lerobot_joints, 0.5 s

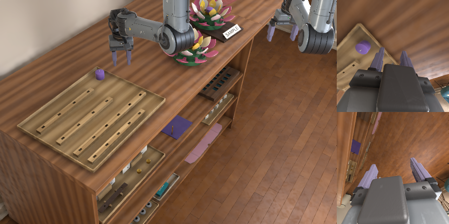R joints -26 -5 10 119 4 -92 -15, 273 -297 176, 0 0 -100, 0 -100 0, 94. L joints -16 -7 29 95 -11 -78 -16, 281 381 69, 0 -1 -100, 6 -100 1, 47. Torso joints 674. Base. Camera -1085 437 1071, 71 -14 -69, -14 -99 6
{"right_j1.pos": -26.2, "right_j2.pos": -4.6, "right_j3.pos": 9.6, "right_j4.pos": 119.1, "right_j5.pos": 3.9, "right_j6.pos": -92.5, "right_j7.pos": -14.5, "right_grip.pos": 100, "left_j1.pos": -15.6, "left_j2.pos": -7.0, "left_j3.pos": 29.4, "left_j4.pos": 95.0, "left_j5.pos": -11.1, "left_j6.pos": -77.8, "left_j7.pos": -16.0, "left_grip.pos": 51, "t1.pos": 674.2, "forward.pos": 0.0, "left.pos": 0.0, "turn_left.pos": 0.0}

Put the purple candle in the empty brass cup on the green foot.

{"right_j1.pos": -26.2, "right_j2.pos": -4.6, "right_j3.pos": 9.7, "right_j4.pos": 119.1, "right_j5.pos": 3.9, "right_j6.pos": -92.5, "right_j7.pos": -14.6, "right_grip.pos": 100, "left_j1.pos": -7.0, "left_j2.pos": -8.0, "left_j3.pos": 45.1, "left_j4.pos": 87.9, "left_j5.pos": 2.5, "left_j6.pos": -77.3, "left_j7.pos": -1.4, "left_grip.pos": 50, "t1.pos": 674.2, "forward.pos": -0.1, "left.pos": -0.1, "turn_left.pos": 0.0}
